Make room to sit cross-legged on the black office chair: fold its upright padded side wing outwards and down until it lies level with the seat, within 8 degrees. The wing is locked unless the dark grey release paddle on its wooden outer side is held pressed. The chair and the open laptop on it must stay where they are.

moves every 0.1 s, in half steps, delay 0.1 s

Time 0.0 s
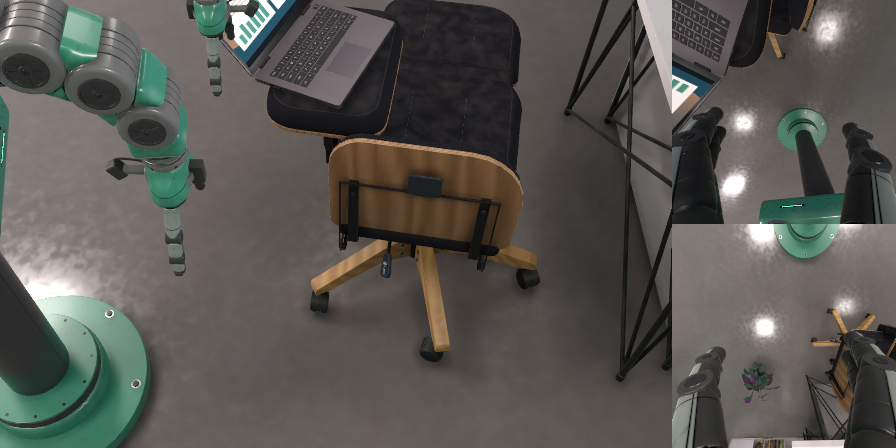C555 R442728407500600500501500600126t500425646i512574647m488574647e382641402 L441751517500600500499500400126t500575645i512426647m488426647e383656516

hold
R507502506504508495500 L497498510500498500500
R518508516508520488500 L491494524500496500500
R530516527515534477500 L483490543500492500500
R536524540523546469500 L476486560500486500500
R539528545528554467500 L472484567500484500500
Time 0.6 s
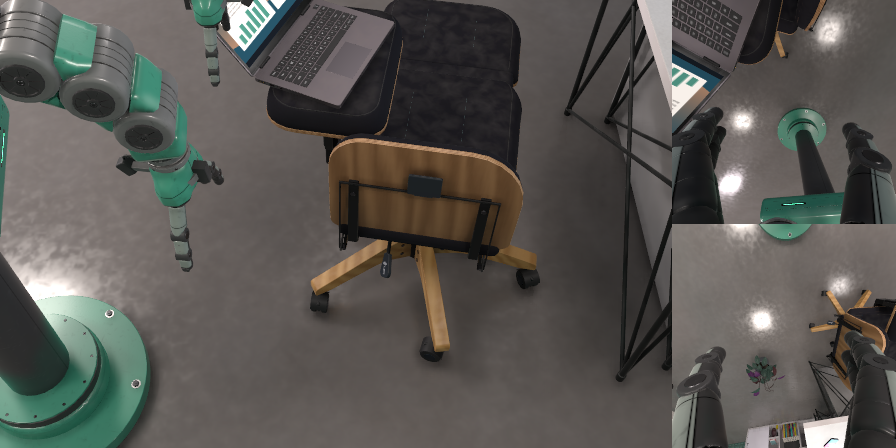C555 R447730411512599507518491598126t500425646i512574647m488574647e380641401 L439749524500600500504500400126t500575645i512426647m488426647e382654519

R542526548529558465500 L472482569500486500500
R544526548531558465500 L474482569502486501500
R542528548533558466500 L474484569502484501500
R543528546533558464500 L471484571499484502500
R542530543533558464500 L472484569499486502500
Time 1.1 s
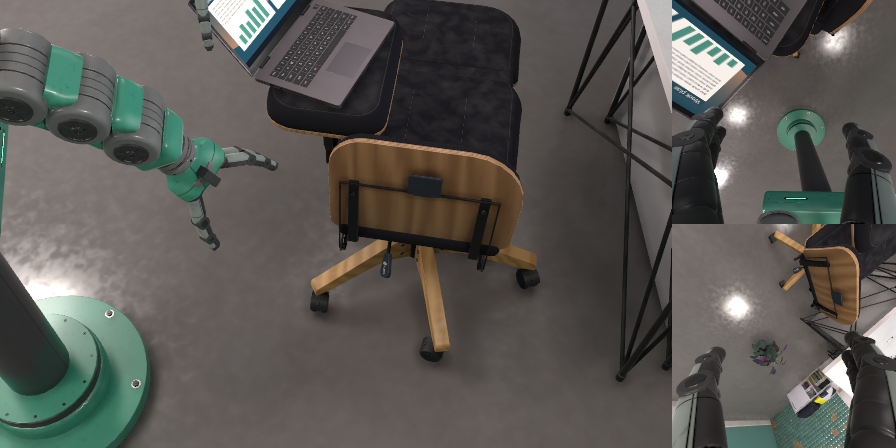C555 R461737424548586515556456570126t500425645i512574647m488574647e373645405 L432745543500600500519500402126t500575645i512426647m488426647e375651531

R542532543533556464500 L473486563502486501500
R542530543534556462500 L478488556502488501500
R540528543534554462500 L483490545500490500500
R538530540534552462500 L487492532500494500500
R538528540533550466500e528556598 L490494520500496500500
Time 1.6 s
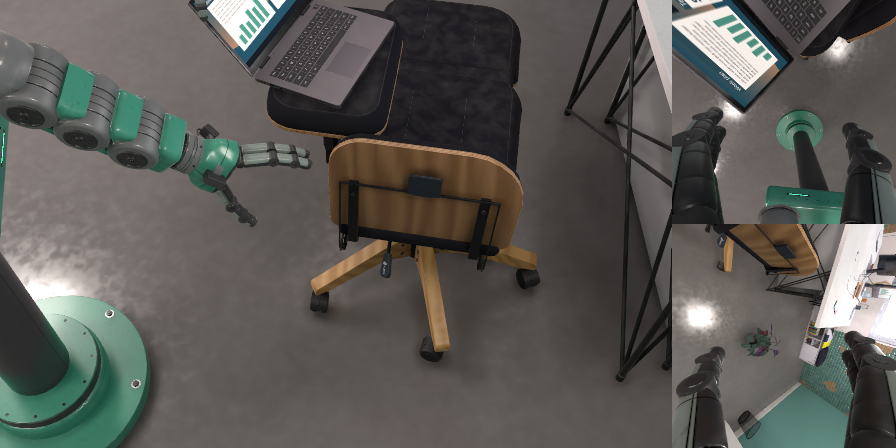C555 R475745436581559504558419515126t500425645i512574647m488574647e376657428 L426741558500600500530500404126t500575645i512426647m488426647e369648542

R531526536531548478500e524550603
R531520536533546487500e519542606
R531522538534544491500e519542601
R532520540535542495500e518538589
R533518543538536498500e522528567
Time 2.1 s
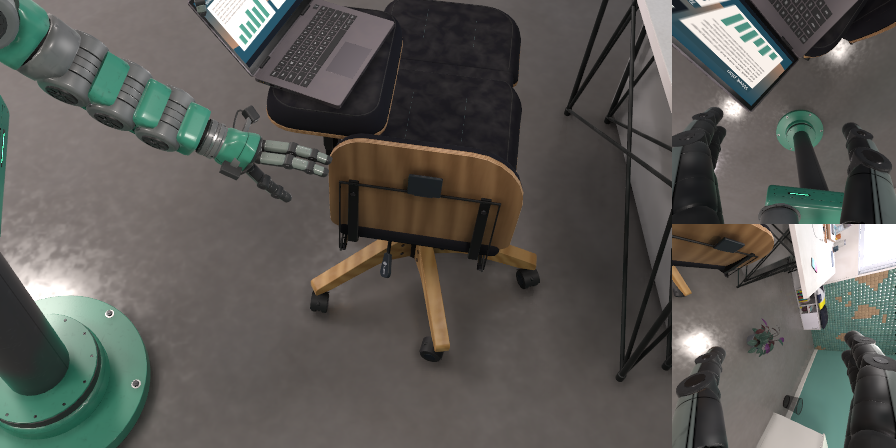C555 R483750444585550486545415472126t500425645i512574647m488574647e381667449 L426741559500600500530500405126t500575645i512426647m488426647e369648542

R535520545543532504500e539512522
R537516550550528508500
R539522553555530510500
R543520552558534507500
R541522553562538503500
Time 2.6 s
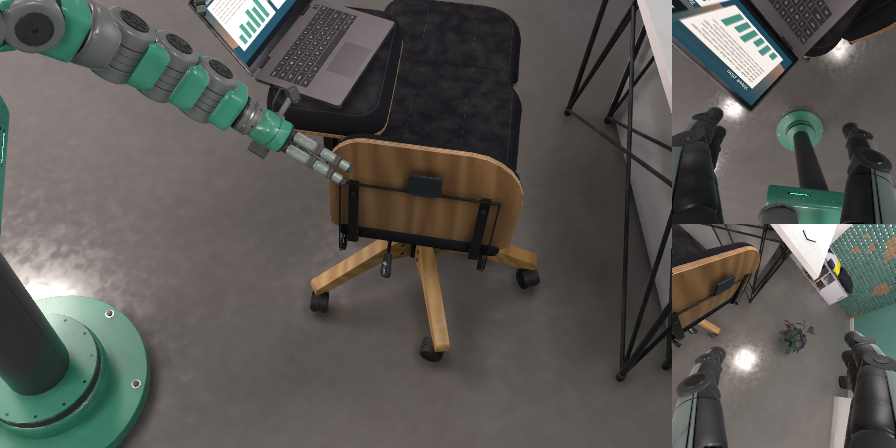C555 R493756456577561484533440427126t500425645i512574647m488574647e394669452 L426741559500600500530500405126t500575645i512426647m488426647e369648542

R539522553563542499500
R537522552561540499500
R536518550557538498500
R531516542550532500500
R527512535540526499500
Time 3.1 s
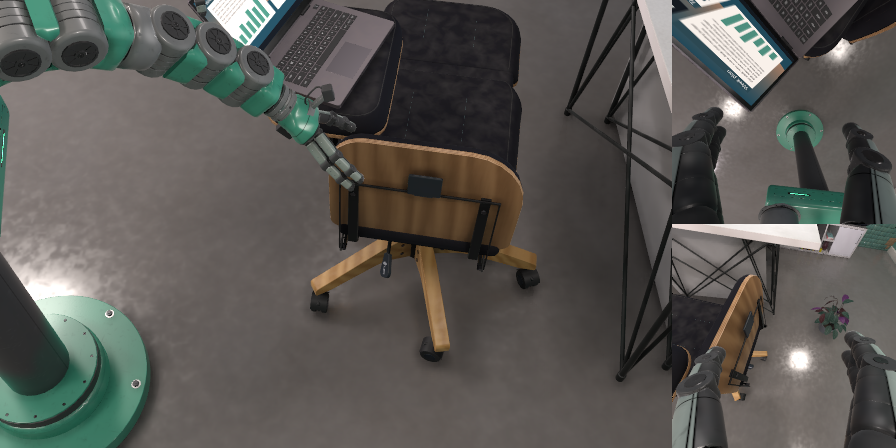C555 R503761469573568492500488401126t500425645i512574647m488574647e407675451 L426741559500600500530500405126t500575645i512426647m488426647e369648542

R518510524529518500500
R512504516517510499500
R506502508509504498500
hold
hold
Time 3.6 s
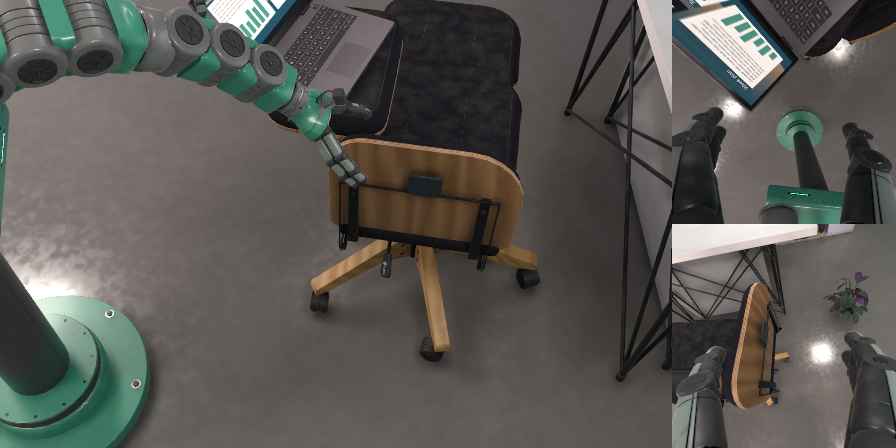C555 R507763474572569496488507401126t500425645i512574647m488574647e411679451 L426741559500600500530500405126t500575645i512426647m488426647e369648542

hold
R508508517498502501500
R515518535496506501500
R522530554494508500500
R529538567492508500500
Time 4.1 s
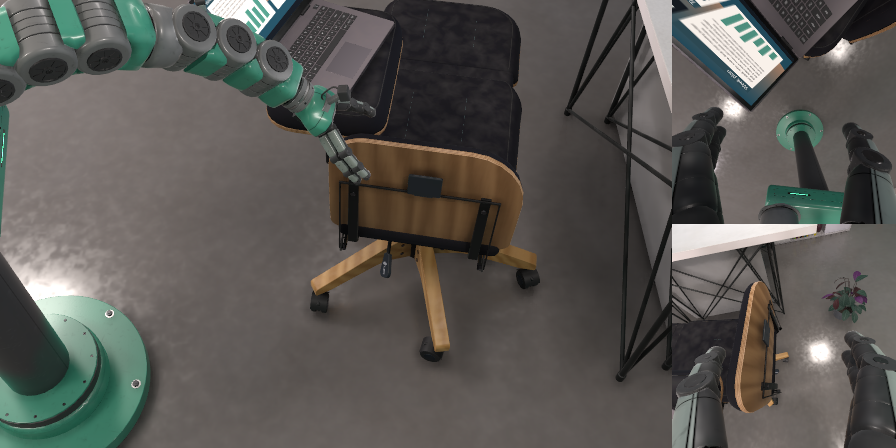C555 R509766479571570493485505401126t500425645i512574647m488574647e413681455 L426741559500600500530500405126t500575645i512426647m488426647e369648542

R534540568490508499500
R537546567490510499500
R539550559490510499500
R541556552488510499500e528592583
R547562541490508497500
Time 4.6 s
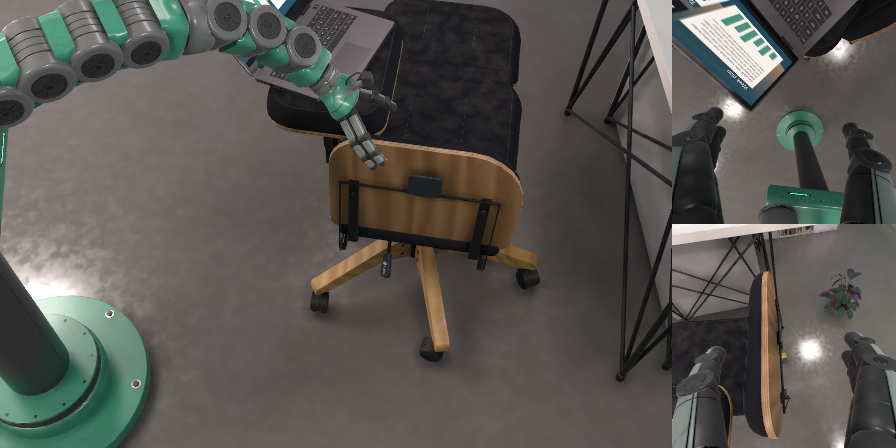C555 R520778495568570480476495403126t500425645i512574647m488574647e421705483 L426741559500600500530500405126t500575645i512426647m488426647e369648542

R546572528494504498500
R546566513 L500500500
R545560496
R541552495
R535550495
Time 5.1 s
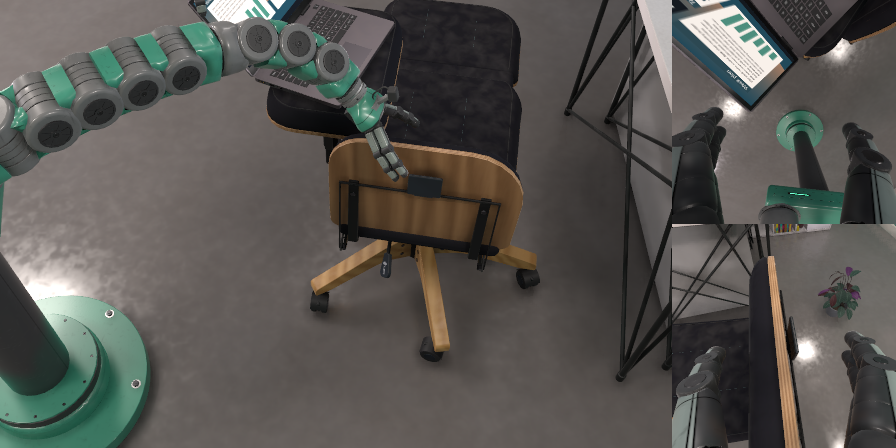C555 R531794498567570476474493404126t500425645i512574647m488574647e428725488 L426741559500600500530500405126t500575645i512426647m488426647e369648542

R530538496 L500500500
R524536495
R520522495
R513518498
R508514500
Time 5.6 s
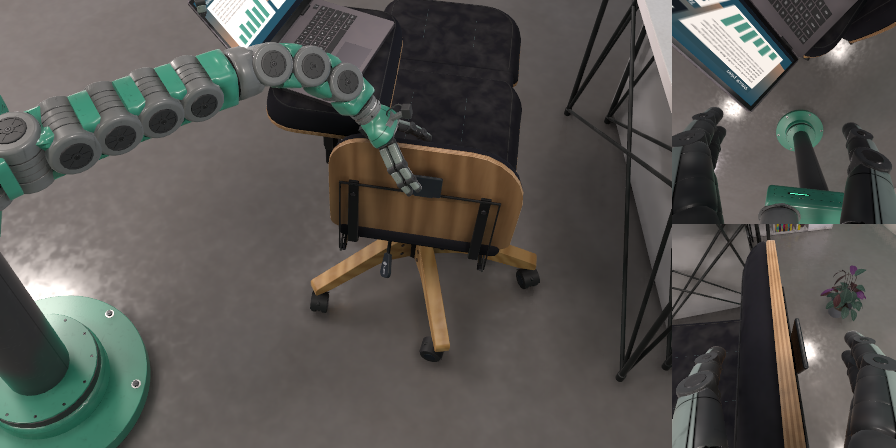C555 R537802497568570477474493404126t500425645i512574647m488574647e433740487 L426741559500600500530500405126t500575645i512426647m488426647e369648542

R506508502
hold
hold
R500500500
hold
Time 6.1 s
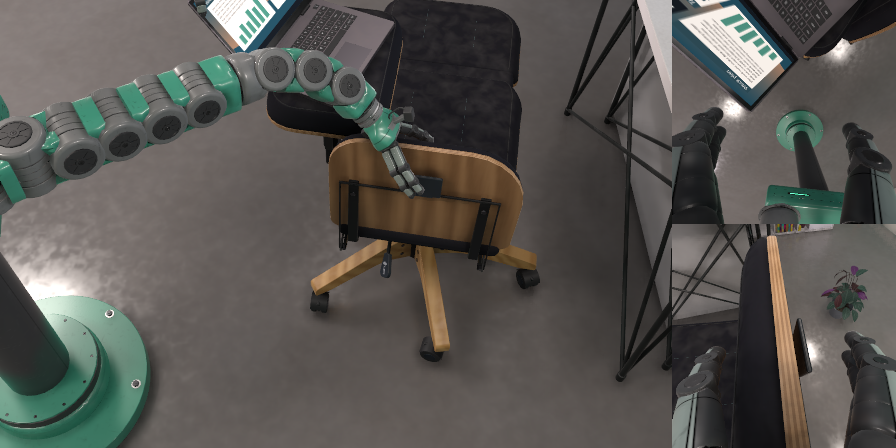C555 R538804497568569477474493404126t500425645i512574647m488574647e434744487 L426741559500600500530500405126t500575645i512426647m488426647e369648542

R501500498
R500498494
R497496489
R496496491
hold
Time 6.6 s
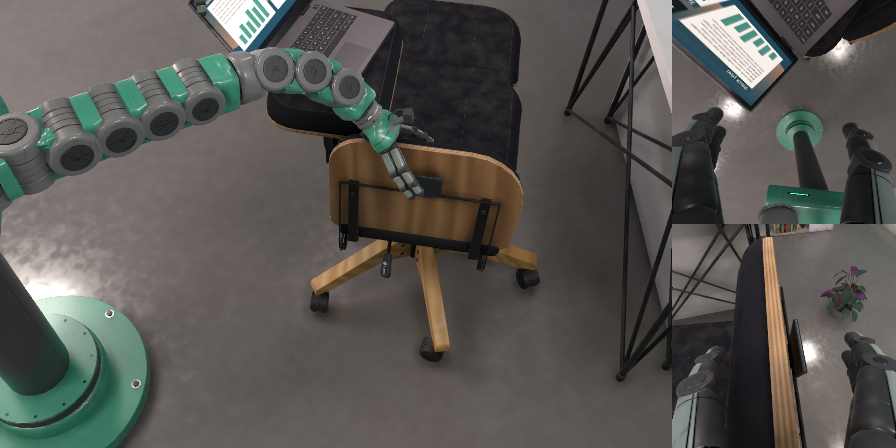C555 R538803496569569477474493404126t500425645i512574647m488574647e434741486 L426741559500600500530500405126t500575645i512426647m488426647e369648542

hold
hold
hold
R500502500
hold
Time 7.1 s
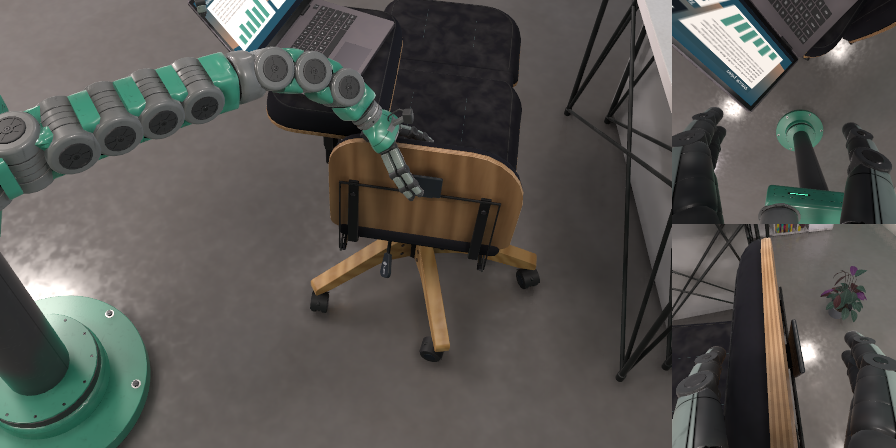C555 R538803495568569477474493404126t500425645i512574647m488574647e434740486 L426741559500600500530500405126t500575645i512426647m488426647e369648542

R500502500
hold
hold
hold
Rt500497498i500498500m500498500
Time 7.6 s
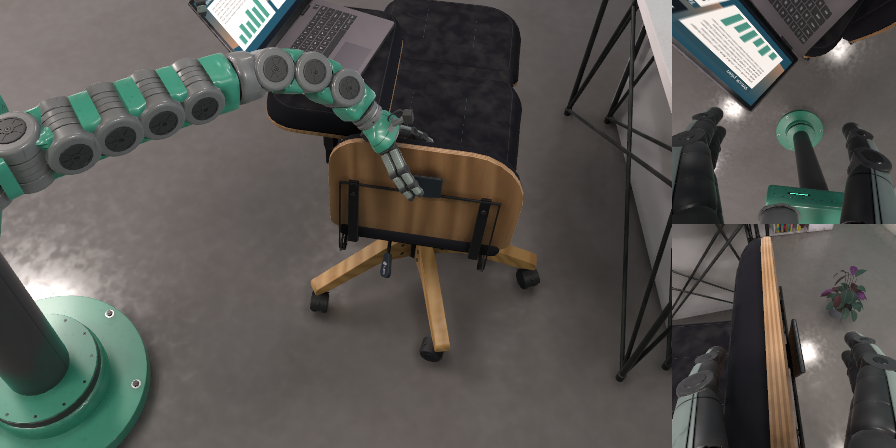C555 R538804495568569477474493404126t500425645i512574647m488574647e434741486 L426741559500600500530500405126t500575645i512426647m488426647e369648542

Rt500509503i500484505m500484505
Rt500513505i500483505m500483505
Rt500514505i500482504m500482504
Rt500510503i500482503m500482503
Ri500482502m500482502
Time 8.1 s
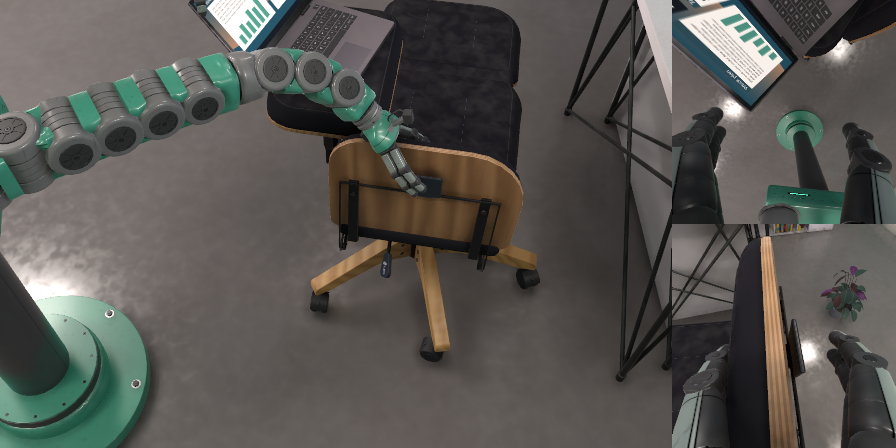C555 R538804495568569477474493404102t500437650i512556651m488556651e434741486 L426741559500600500530500405126t500575645i512426647m488426647e369648542

Rt500504500i500482501m500482501
Rt500505500i500482500m500482500
Ri500482499m500482499
Rt500507500i500483498m500483498
Rt500510500i500483497m500483497
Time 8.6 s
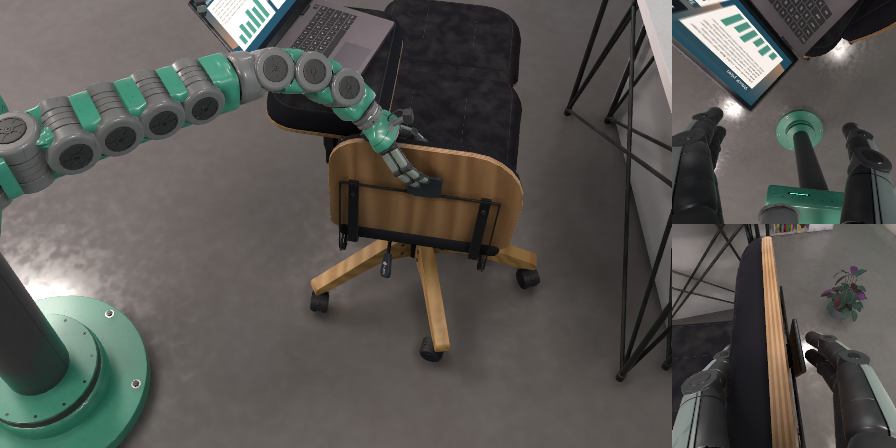C555 R538804495568569477474493404069t500442650i512527652m488529652e434741486 L426741559500600500530500405126t500575645i512426647m488426647e369648542

Rt500513500i500483496m500483496
Rt500518501i500483495m500483496
R500500500500498500500t500522501i500484495
Rt500525501i500484494
R498500499t500525500i500484493
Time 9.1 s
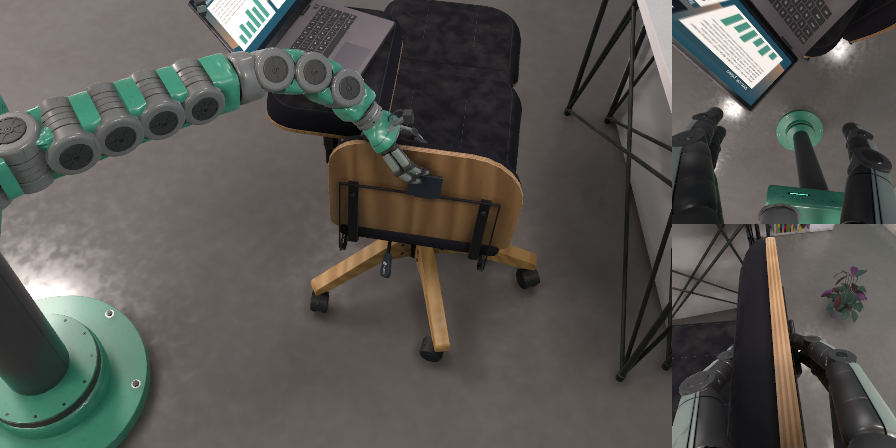C555 R538804495569569477475493403054t500446649i512512648m488524651e434741486 L426741559500600500530500405126t500575645i512426647m488426647e369648542

Rt500525500
R499500498
R499500487502500499500
R497502476509500498500
R495504459515500498500
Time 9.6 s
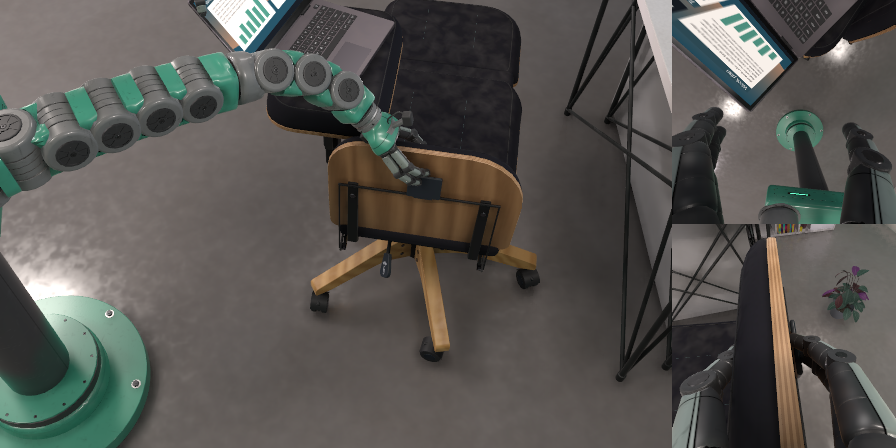C555 R538804494569569479475495403054t500447649i512511648m488524651e434739485 L426741559500600500530500405126t500575645i512426647m488426647e369648542

R493508446520500497500 L500500500
R489514430526500497500e495458430
R487520423532500497500
R485526421535500495500
R487532423534500497500
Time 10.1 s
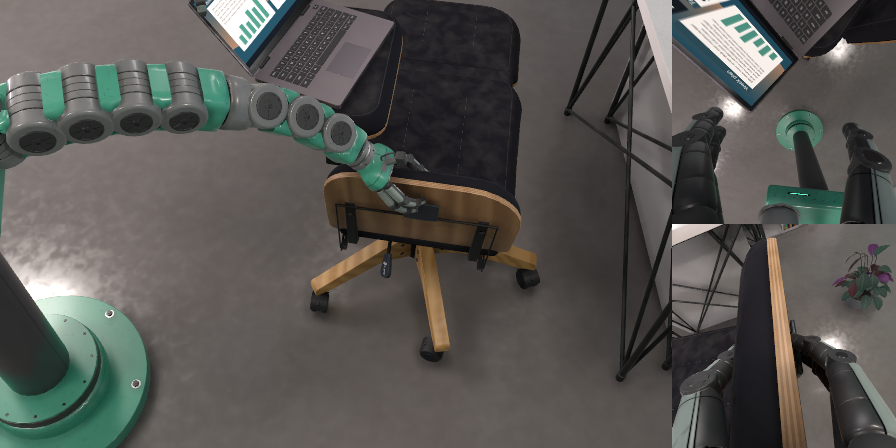C555 R535808478572569495475520405054t500447649i512512648m488525651e432728469 L426741559500600500530499405126t500575645i512426647m488426647e369648542

R486538425534500497500
R486542425533500495500 L500500500
R488546432533500495500
R489550437533498495500
R491554439535498495500
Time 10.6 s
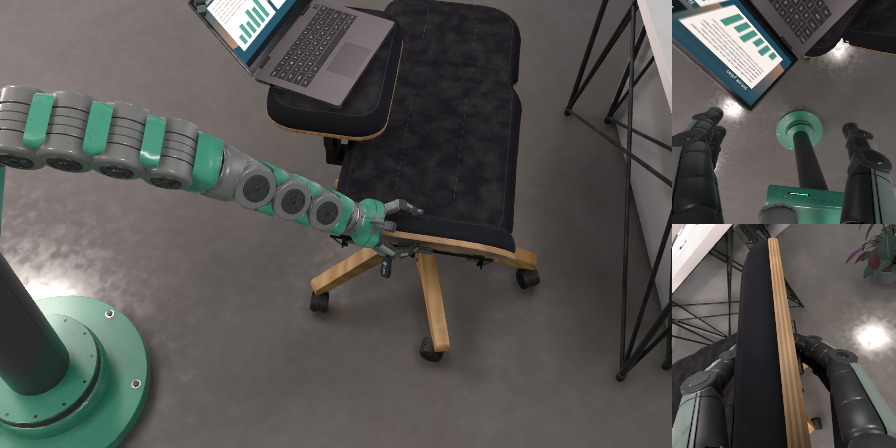C555 R531818459576563516477549416053t500449650i512513649m488525652e431732442 L426741559500600500530500405126t500575645i512426647m488426647e369648542

R492558441535498495500
R491562445533498495500
R492564450533498495500t500512499
R491570452534498497500t500513499
R491572458535498495500t500516499e524584438 L500500500
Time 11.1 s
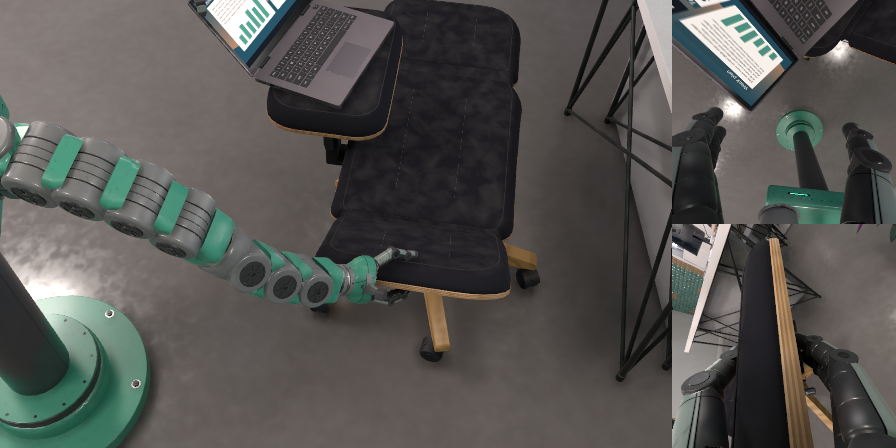C555 R529835445579550534480574436054t500449649i512514649m488526652e436746420 L426741559500600500530500405126t500575645i512426647m488426647e369648542

R494572463533498495500t500522499
R495572467533498493500t500526498
R496576472533498493500t500525499
R497578476533500493500e504620466
R497570482529500494500
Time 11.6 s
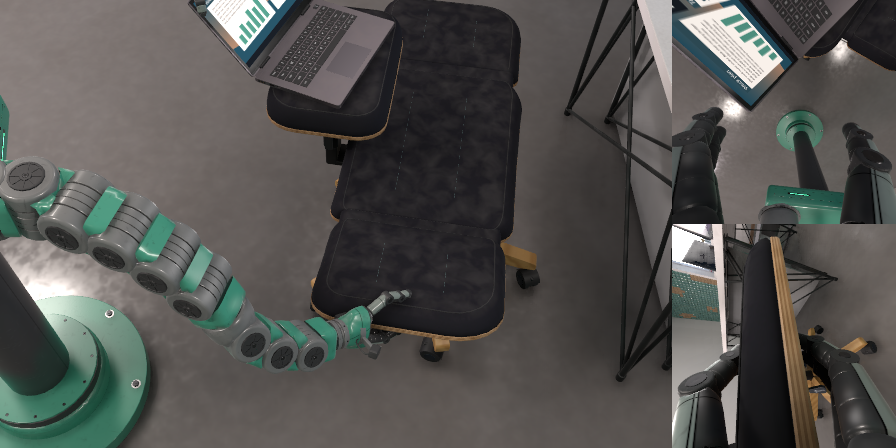C555 R527855436581533548485591463052t500452648i512516649m488526652e440773407 L426741559500600500530500405126t500575645i512426647m488426647e369648542

R498558487525500493500
R498546493520500495500
R499532496514500494500e492564485
R499524496509500496500e496544484 L500500500
R501512498507500496500e498528487
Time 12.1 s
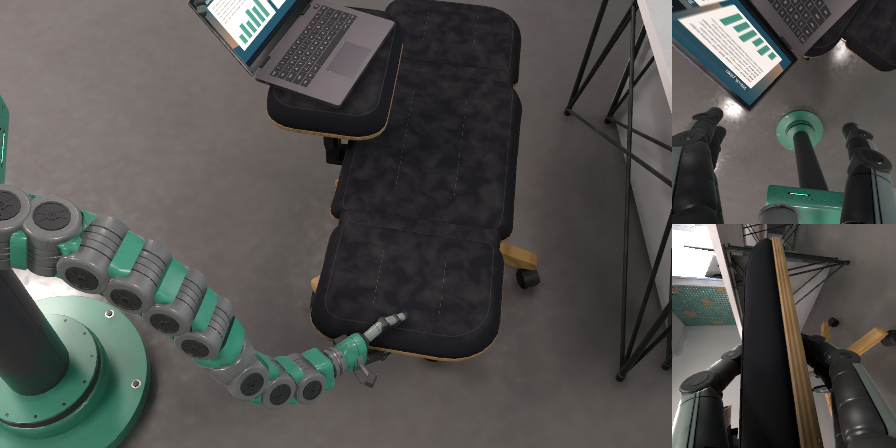C555 R527869434582520553488598482052t500453649i512517650m488527652e439798402 L426741559500600500530500405126t500575645i512426647m488426647e369648542

R502502499
R502498499
hold
hold
hold
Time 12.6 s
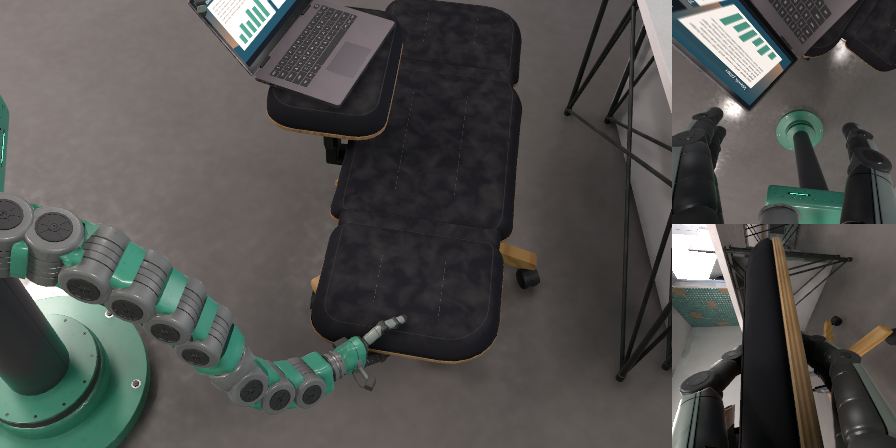C555 R527870434582518554489598485052t500453649i512518650m488527652e438803400 L426741559500600500530500405126t500575645i512426647m488426647e369648542

Rt500501500i500497499m500506500
R501496498t500481497i500514502m500518501
Rt500489499i500517502m500518500
Rt500489499i500517502m500518498
Rt500496501i500518501m500518497
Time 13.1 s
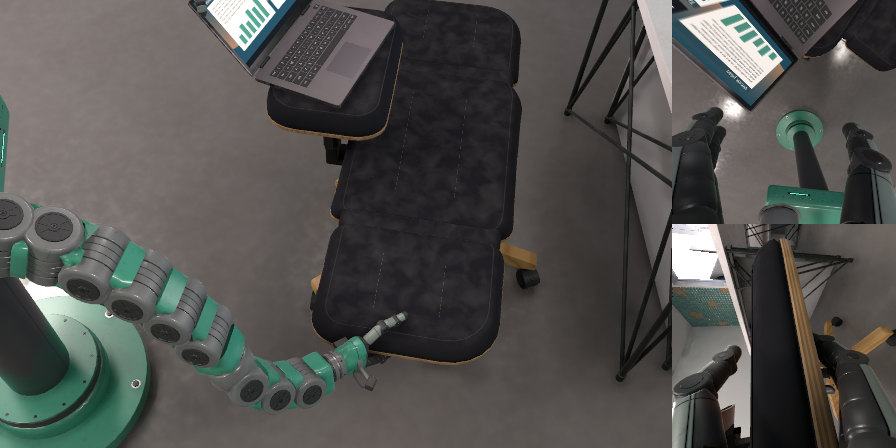C555 R527870434583517554490598485080t500442647i512531652m488548653e438803400 L426741559500600500530500405126t500575645i512426647m488426647e369648542

Ri500518500m500516497
Rt500497501i500518499m500509499
Rt500495500i500514499m500499502
Rt500494499i500511499m500493503
Rt500493499i500508499m500493503
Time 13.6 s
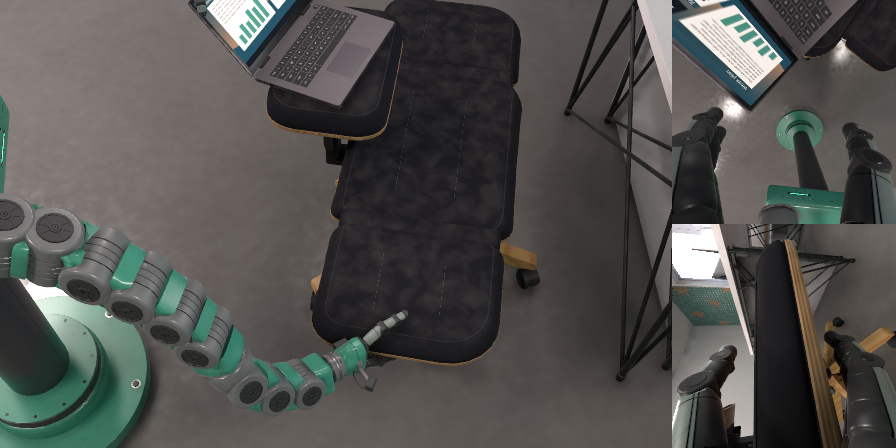C555 R527870434583516554491598485107t500436648i512555652m488565650e438804400 L426741559500600500530500405126t500575645i512426647m488426647e369648542

Rt500494499i500507499m500493503
Rt500494499i500507499m500493503
R500496500t500495498i500513495m500508496
R492496491t500496498i500511496m500517492
R482498482m500520490
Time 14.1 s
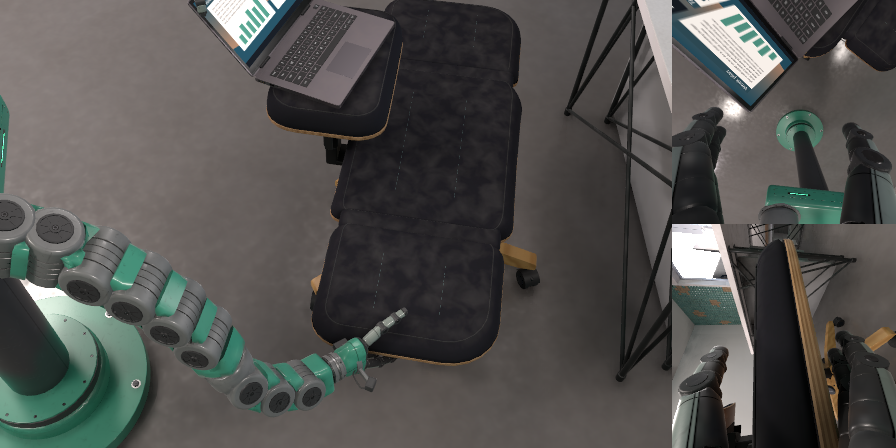C555 R526870434582515554492598485121t500427646i512568649m488562652e437804400 L426741559500600500530500405126t500575645i512426647m488426647e369648542

R468500472m500516491
R459502463i500502499m500505498
R447504451m500498502
R439498445m500495503
R435494444
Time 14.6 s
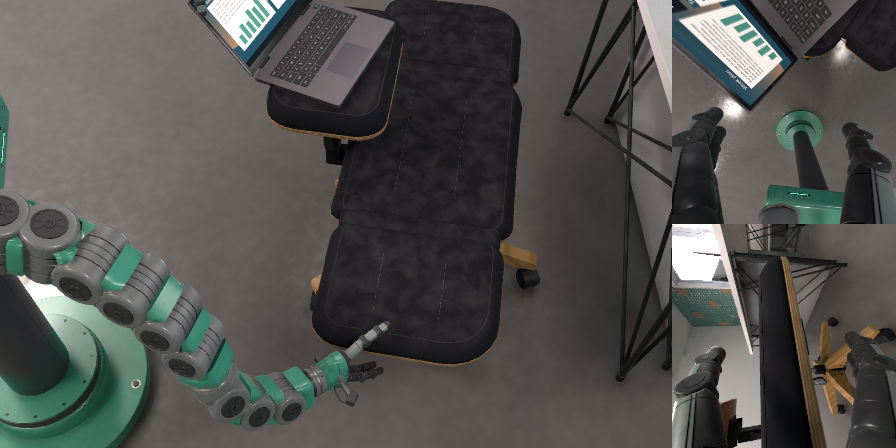C555 R516869424583517553490598484126t500425645i512574647m488578645e435799393 L426741559500600500530500405126t500575645i512426647m488426647e369648542

R435490444m500497501
R436484446
R435480452
R445476459
R459478469
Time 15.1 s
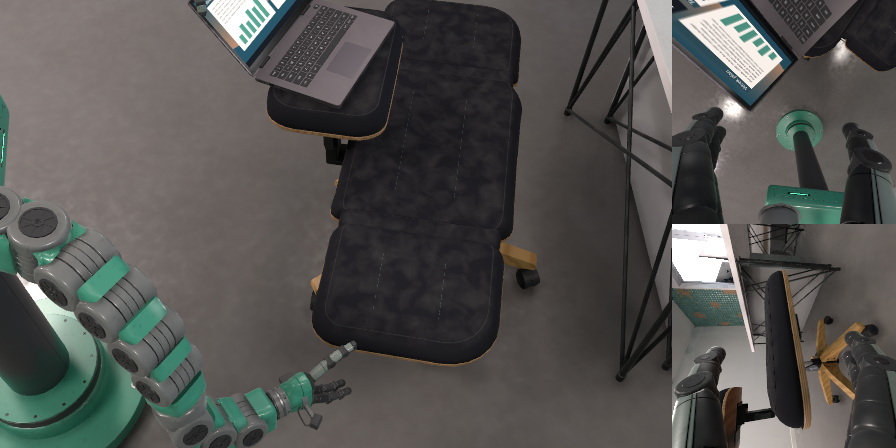C555 R497864410583517553489598484126t500425645i512574646m488574646e426790375 L426741559500600500530500405126t500575645i512426647m488426647e369648542

R478488483
R492498493
hold
hold
hold
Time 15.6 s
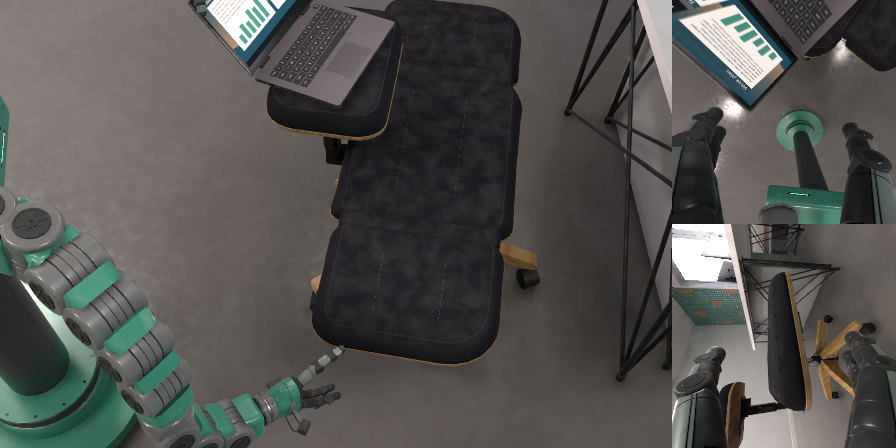C555 R494862408583517554490598484126t500425645i512574646m488574646e424788372 L426741559500600500530500405126t500575645i512426647m488426647e369648542

hold
hold
hold
hold
hold
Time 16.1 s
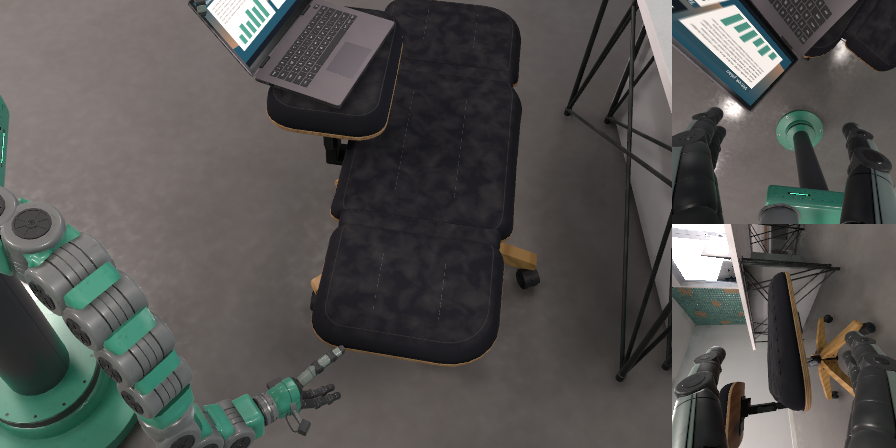C555 R494862408582517554490598484126t500425645i512574646m488574646e424788371 L426741559500600500530500405126t500575645i512426647m488426647e369648542

hold
hold
hold
hold
hold
